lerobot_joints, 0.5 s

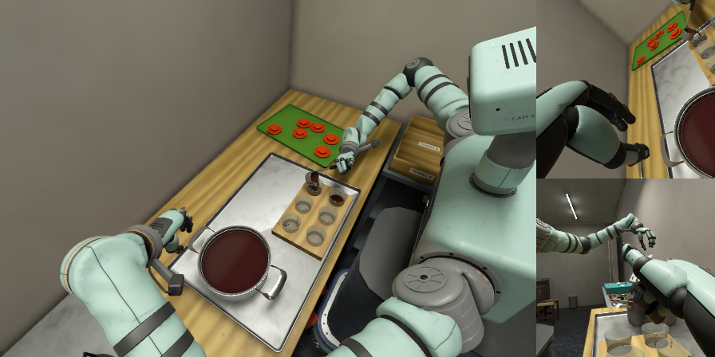R joints 83 77 -110 122 15 56 63, 314 -96 158, -55 74 -39, 52 67 54, 0, tips 54 80 67, 19 38 47, 4 38 45. L joints 59 83 -21 83 153 -98 -19, 521 357 308, 11 -14 -98, -37 91 -17, 27, tips 12 -19 105, 17 -58 105, 4 -59 105. Torso joints 202. Base. Camera 238 466 772, 36 -54 -76, -84 -54 -2
{"right_j1.pos": 83.2, "right_j2.pos": 76.7, "right_j3.pos": -110.2, "right_j4.pos": 121.5, "right_j5.pos": 14.7, "right_j6.pos": 56.2, "right_j7.pos": 63.0, "right_grip.pos": 0, "right_thumb_x.pos": 54.3, "right_thumb_y.pos": 79.8, "right_thumb_z.pos": 66.7, "right_index_x.pos": 19.3, "right_index_y.pos": 38.1, "right_index_z.pos": 47.0, "right_middle_x.pos": 4.4, "right_middle_y.pos": 37.5, "right_middle_z.pos": 44.6, "left_j1.pos": 59.0, "left_j2.pos": 83.1, "left_j3.pos": -21.5, "left_j4.pos": 83.3, "left_j5.pos": 152.6, "left_j6.pos": -98.3, "left_j7.pos": -19.4, "left_grip.pos": 33, "left_thumb_x.pos": 12.4, "left_thumb_y.pos": -19.5, "left_thumb_z.pos": 104.8, "left_index_x.pos": 17.5, "left_index_y.pos": -58.5, "left_index_z.pos": 105.4, "left_middle_x.pos": 3.6, "left_middle_y.pos": -58.8, "left_middle_z.pos": 105.1, "t1.pos": 201.8, "forward.pos": 0.0, "left.pos": 0.0, "turn_left.pos": 0.0}

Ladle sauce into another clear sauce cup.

{"right_j1.pos": 77.2, "right_j2.pos": 77.1, "right_j3.pos": -107.7, "right_j4.pos": 125.1, "right_j5.pos": 13.6, "right_j6.pos": 45.7, "right_j7.pos": 44.4, "right_grip.pos": 0, "right_thumb_x.pos": 54.1, "right_thumb_y.pos": 79.9, "right_thumb_z.pos": 66.8, "right_index_x.pos": 18.9, "right_index_y.pos": 40.2, "right_index_z.pos": 47.1, "right_middle_x.pos": 4.4, "right_middle_y.pos": 39.4, "right_middle_z.pos": 44.1, "left_j1.pos": 59.0, "left_j2.pos": 83.0, "left_j3.pos": -21.5, "left_j4.pos": 83.3, "left_j5.pos": 152.6, "left_j6.pos": -98.4, "left_j7.pos": -19.4, "left_grip.pos": 33, "left_thumb_x.pos": 12.4, "left_thumb_y.pos": -19.6, "left_thumb_z.pos": 104.8, "left_index_x.pos": 16.8, "left_index_y.pos": -58.4, "left_index_z.pos": 105.2, "left_middle_x.pos": 3.6, "left_middle_y.pos": -58.9, "left_middle_z.pos": 105.1, "t1.pos": 201.8, "forward.pos": 0.0, "left.pos": 0.0, "turn_left.pos": 0.0}
